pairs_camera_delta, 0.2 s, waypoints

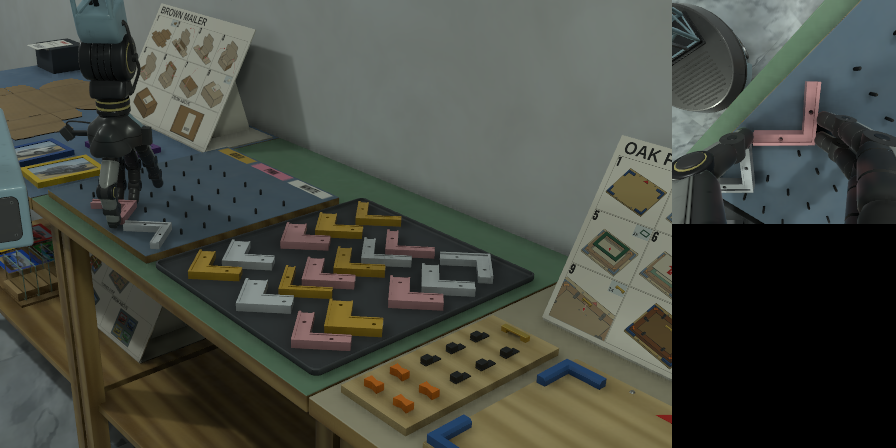R -395 -37 1714, 0 91 41, 13 -41 90, 81, tips 0 -53 176, 30 51 178, 0 52 179, -30 111 168. Base. Camera 693, 1 -92 -40

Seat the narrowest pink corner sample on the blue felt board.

position x=+0 y=+1 z=+1 rotation rx=+0.2 ry=+0.0 rz=+0.1 grip=-15 thumb thumb_x=+0 thumb_y=+4 thumb_z=+0 index index_x=+0 index_y=-2 index_z=+0 middle middle_x=+0 middle_y=-3 middle_z=+0 ring ring_x=+0 ring_y=+0 ring_z=-1 | base forward=+0 left=+0 turn_left=+0.0
